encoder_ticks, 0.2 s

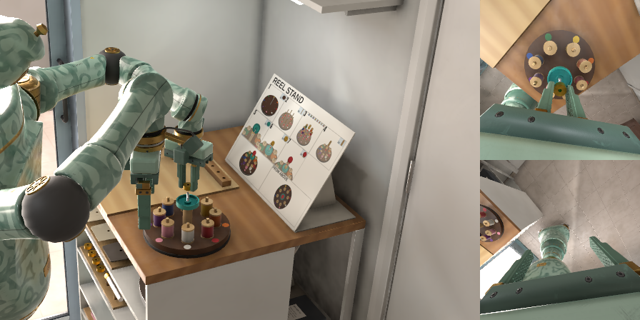R joints 130 43 -93 114 -101 121 -149, 376 -168 366, 0 0 -100, 0 -100 0, 110. L joints 92 59 -90 110 120 -106 145, 447 286 145, 0 0 -100, 87 -50 0, 23. Torso joints 353. Base. Camera 454 -1327 1086, 6 88 -47, 100 -5 5
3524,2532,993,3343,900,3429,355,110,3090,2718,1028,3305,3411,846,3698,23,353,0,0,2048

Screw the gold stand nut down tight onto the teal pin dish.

3524,2532,993,3343,900,3428,355,110,3085,2717,1028,3303,3404,851,3695,0,353,0,0,2048
